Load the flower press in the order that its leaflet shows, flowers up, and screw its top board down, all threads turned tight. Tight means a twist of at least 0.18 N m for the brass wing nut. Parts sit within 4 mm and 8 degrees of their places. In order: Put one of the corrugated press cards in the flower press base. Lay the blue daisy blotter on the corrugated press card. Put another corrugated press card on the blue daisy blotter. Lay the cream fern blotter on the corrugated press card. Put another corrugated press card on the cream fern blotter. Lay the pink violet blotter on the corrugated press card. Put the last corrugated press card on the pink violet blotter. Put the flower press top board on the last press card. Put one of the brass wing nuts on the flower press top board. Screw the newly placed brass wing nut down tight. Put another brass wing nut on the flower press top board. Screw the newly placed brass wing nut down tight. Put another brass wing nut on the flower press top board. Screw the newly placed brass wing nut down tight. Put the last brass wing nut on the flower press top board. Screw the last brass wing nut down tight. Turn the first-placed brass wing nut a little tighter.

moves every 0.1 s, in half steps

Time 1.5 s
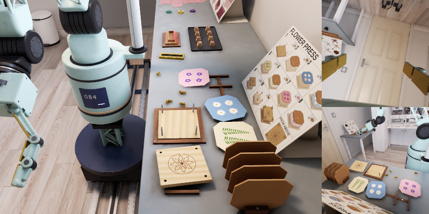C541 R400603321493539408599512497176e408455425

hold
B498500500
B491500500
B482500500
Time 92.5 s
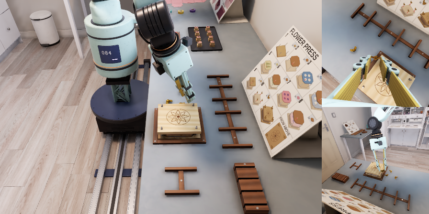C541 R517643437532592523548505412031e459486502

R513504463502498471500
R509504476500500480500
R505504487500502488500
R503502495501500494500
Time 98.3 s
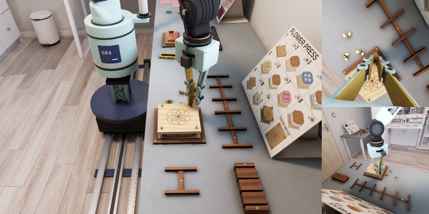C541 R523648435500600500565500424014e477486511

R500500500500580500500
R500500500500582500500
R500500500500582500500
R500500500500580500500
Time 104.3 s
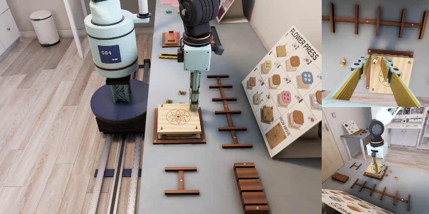C541 R523648435500600500500500400038e477486511

R500500500500420500500
R500500500500418500500
R500500500500418500500
R500500500500420500500
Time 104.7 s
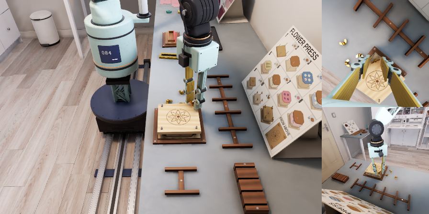C541 R523648435500600500558500419038e477486511

R500500500500420500500
R500500500500418500500
R500500500500418498500
R500500500500418498500
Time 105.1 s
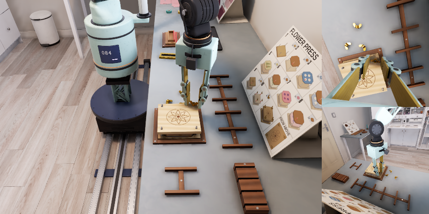C541 R523648435500600500595500468038e477486511

R500500500500420500500
R500500500500418500500
R500500500500420500500
R500500500500444500500
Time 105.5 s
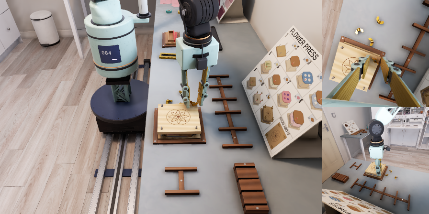C541 R523648435500600500596500527038e477486511

R500500500500476500500
hold
R500500500
hold
hold
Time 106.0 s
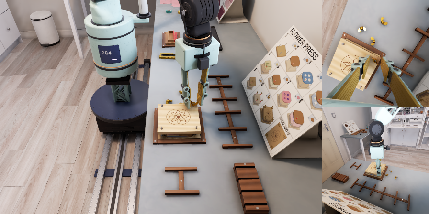C541 R523648435500600500595500532038e477486511

R500500500500502500476
hold
R500500500500504500500
R502500500500510500500
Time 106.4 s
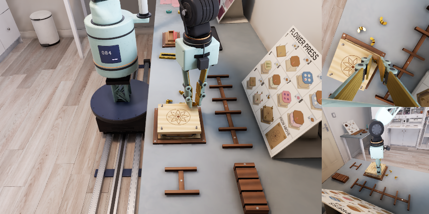C541 R523648435500600500596500529017e477486511

R500500500500538500500
R500500500500566500500
R500500500500578500500
R500500500500582500500
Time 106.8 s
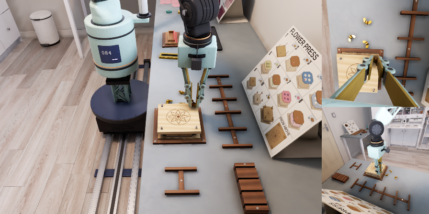C541 R523648435500600500598500481015e477486511

R500500500500582500500
R500500500500582500500
R500498500500580500500
R500498500500580500500
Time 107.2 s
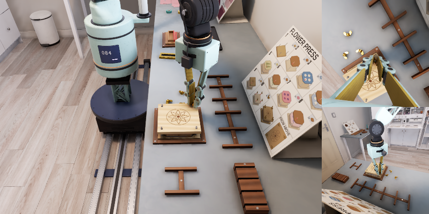C541 R523648434500600500574500433015e477486511

R498500500500582500500
R498500500500580500500
R500500500500580500500
R500500500500582500500
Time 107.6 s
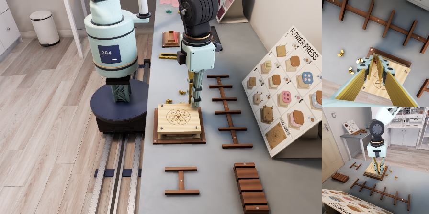C541 R523648434500600500514499401015e477486511

R500500500502582500500
R500500500502580500500
R500500500500580500500
R500500500500580500500
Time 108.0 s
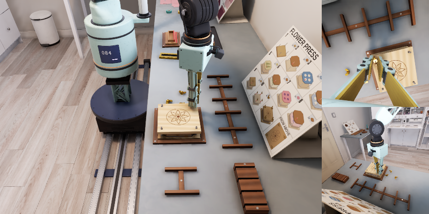C541 R523648434500600500454500411015e477486511

R500500500500580500500
R500500500500580500500
R500500500500582500500
R500500500502582500500
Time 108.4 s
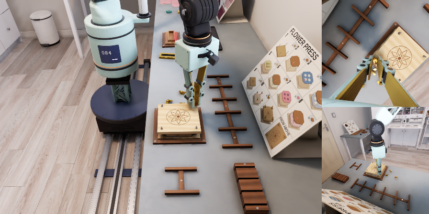C541 R523648434500600500411500454015e477486511

R500500500502580500500
R500500500500580500500
R500500500500582500500
R500500500500580500500
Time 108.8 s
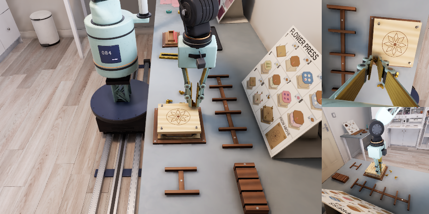C541 R523648434500600500401500514015e477486511

R500500500500580500500
R500500502500582500500
R500500500500582500500
R500500500500580500500
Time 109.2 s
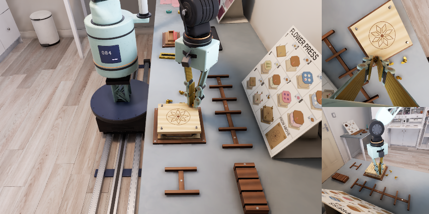C541 R523648434500600500423500563015e477486511

R500500500500580500500
R500500500500580500500
R500500500500580500500
R500500500500580500500
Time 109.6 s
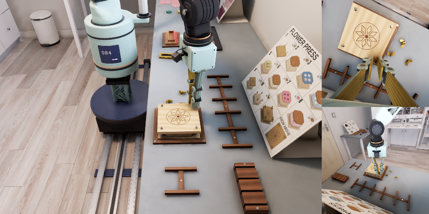C541 R523648434500600500481500598015e477486511

R500500500500580500500
R500500500500582500500
R500500500500582500500
R500500500500580500500
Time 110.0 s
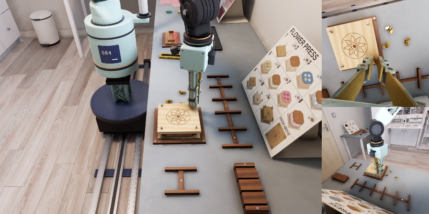C541 R523648434500600500541500591015e477486511

R500500500500580498500
R500500500500570498500
R500500500500540500500
hold
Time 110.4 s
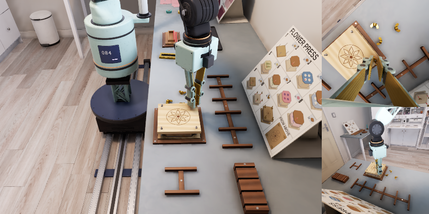C541 R523648434500600500574500567015e477486511

hold
R500500502500466500523
R500500502500432500500
R500498500500420500500
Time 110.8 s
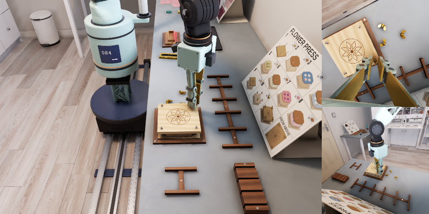C541 R523648435500600500549500587025e477486511

R500500500500420500500
R500500500500422500500
R500500500500422500500
R500500500500422500500
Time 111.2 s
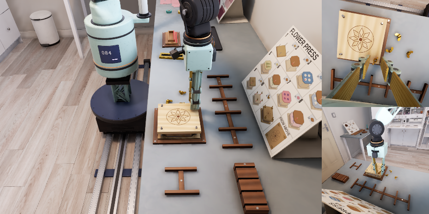C541 R523648435500600500491500600038e477486511

R500500500500422500500
R500500500500420500500
R500500500500420500500
R500500500500422500500
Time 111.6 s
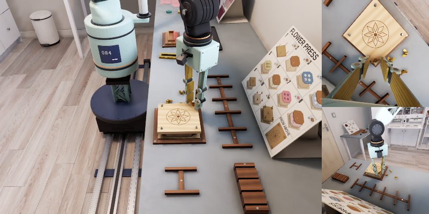C541 R523648435500600500441500581038e477486511

R500500500500422500500
R500500500500422500500
R500500500500422500500
R500500500500422500500
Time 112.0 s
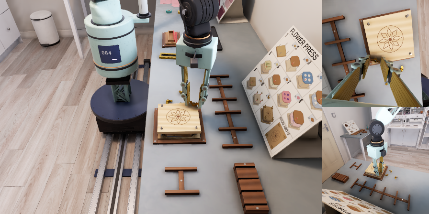C541 R523648435500600500404500526038e477486511

R500500500500422500500
R500500500500422500500
R500500500500422500500
R500500500500422500500
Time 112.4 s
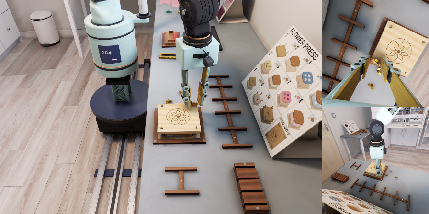C541 R523648435500600500405500467038e477486511

R500500500500420500500
R500500500500422500500
R500500500500422500500
R500500500500422500500
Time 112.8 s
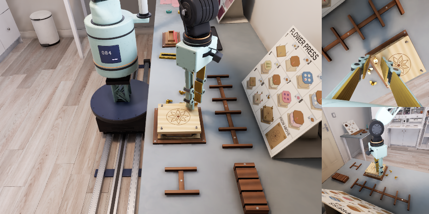C541 R523648435500600500441501419038e477486511

R500500500500422500500
R500500500498422500500
R500500500498420500500
R500500500500422500500
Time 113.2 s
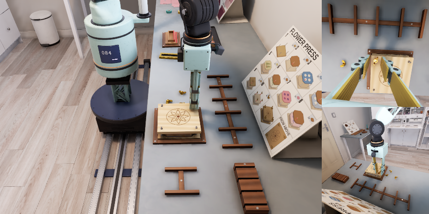C541 R523648435500600500497500400038e477486511

R500500500500422500500
R500500500500422500500
R500500500500422500500
R500502500500422500500
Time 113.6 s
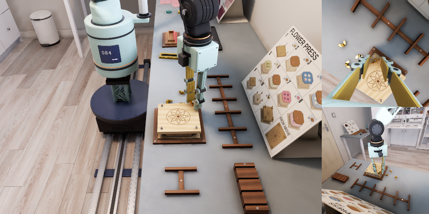C541 R523648435500600500554500416038e477486511

R500500500500422500500
R500498500500420500500
R500500500500422500500
R500500500500422500500
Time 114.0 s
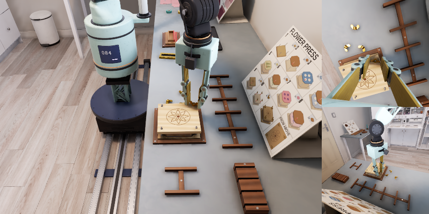C541 R523648435500600500592500461038e477486511

R500500500500422500500
R500500500500420500500
R500500500500422500500
R500500500500428500500
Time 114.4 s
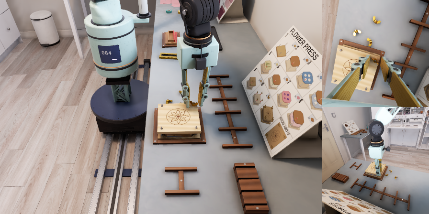C541 R523648435500600500598500520038e477486511

R500500500500454500500
hold
hold
hold
R500500498500502500476
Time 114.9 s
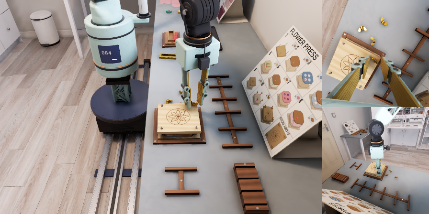C541 R523648435500600500594500533038e477486511

hold
R500500500500504500500
R500500500500512500500
R500500500500538500500
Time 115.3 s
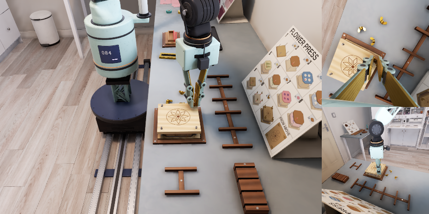C541 R523648434500600500595500531014e477486511

R500500500500566500500
R500500500500580500500
R500500500500582500500
R500500500500580500500
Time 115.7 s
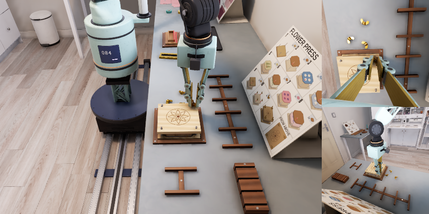C541 R523648434500600500597500474014e477486511

R500500500500580500500
R500500500500582500500
R500500500500582500500
R500500500500582500500
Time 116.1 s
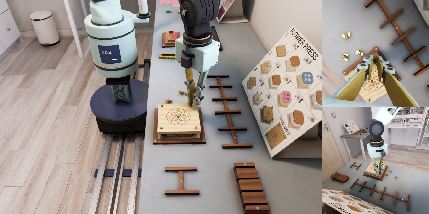C541 R523648434500600500564500423014e477486511

R500500500500580500500
R500500500500580500500
R500500500500580500500
R500500500500580500500
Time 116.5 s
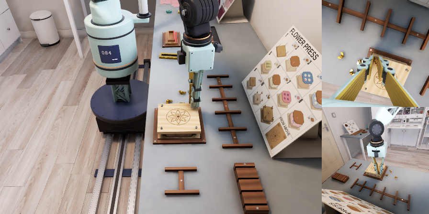C541 R523648434500600500507500400014e477486511

R500500500500582500500
R500500500500582500500
R500500500500580500500
R500500500502580500500
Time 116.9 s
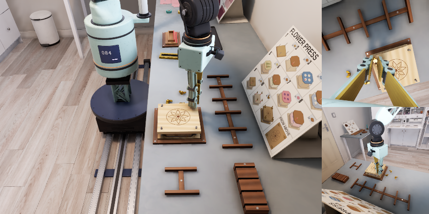C541 R523648434500600500455500411014e477486511

R500500500502582500500
R500500500500582500500
R500500500500580500500
R500500500500580500500
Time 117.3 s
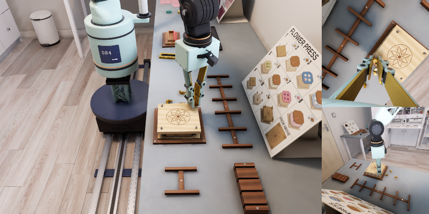C541 R523648434500600500408500461014e477486511

R500500500500580500500
R500500500500580500500
R500500500500582500500
R500500500500582500500
